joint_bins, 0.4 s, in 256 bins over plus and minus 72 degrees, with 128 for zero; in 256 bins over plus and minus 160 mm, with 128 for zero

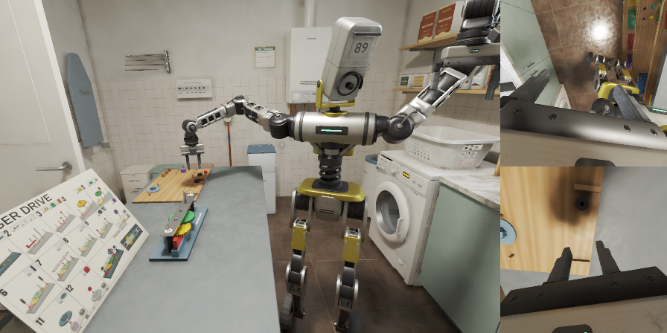R joints 62 126 -84 94 -78 73 106, 117 -653 125, -5 -4 -100, -66 75 0, 42. L joints 24 141 12 103 149 -110 19, 229 333 465, 0 0 -100, 0 -100 0, 110. Torso joints 464. Base. Camera 1071 85 507, -87 -39 -32, -40 92 -3

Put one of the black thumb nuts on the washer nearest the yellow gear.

140 127 103 108 136 117 120 97 128 128 128 128 128 128 128 255 128 128 128 128
